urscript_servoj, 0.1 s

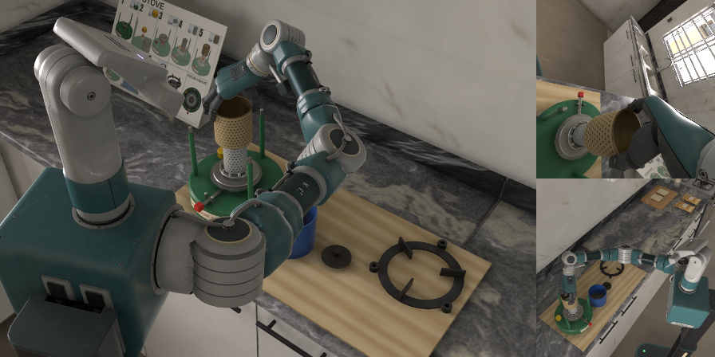R joints 77 17 -62 56 101 -84 -90, 647 18 278, 26 14 -96, -49 87 -1, 81, tips 14 0 124, 24 96 125, 6 97 125, -10 43 56, -22 42 51. Torso joints 890. Base. Camera -463 -373 1150, 71 20 -68, 26 -96 0
servoj([1.3388, 0.3003, -1.0810, 0.9857, 1.7620, -1.4633, -1.5687])
rq_move(39)
set_thumb([0.014, 0.000, 0.124])
set_index([0.024, 0.096, 0.125])
set_middle([0.006, 0.097, 0.125])
set_ring([-0.010, 0.043, 0.056])
set_little([-0.022, 0.042, 0.051])
set_torso([0.890])
set_base([0.000, 0.000, 0.0000])

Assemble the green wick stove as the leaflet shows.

servoj([1.3242, 0.2977, -1.0823, 0.9808, 1.7555, -1.4533, -1.5799])
rq_move(79)
set_thumb([0.014, 0.022, 0.124])
set_index([0.022, 0.083, 0.126])
set_middle([0.006, 0.087, 0.125])
set_ring([-0.011, 0.042, 0.056])
set_little([-0.021, 0.041, 0.051])
set_base([0.000, 0.000, -0.0001])
